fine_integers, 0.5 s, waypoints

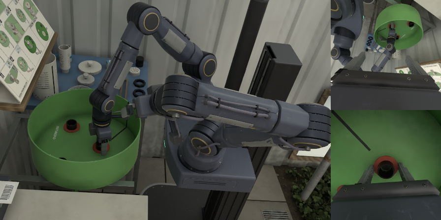R 417 40 792, 0 0 -100, -36 93 0, 65. L 274 272 1182, 26 -63 -73, 93 38 0, 110. Base. Camera 307 965 1749, -9 -77 -63, -99 1 13
41740,4023,79202,-5742,30886,9,6465,27401,27225,118183,13741,20454,-5449,11000,0,0,0

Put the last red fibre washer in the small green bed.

41727,4000,79163,-5756,30899,124,8065,27387,27212,118178,13746,20453,-5439,11000,-56,-20,-1
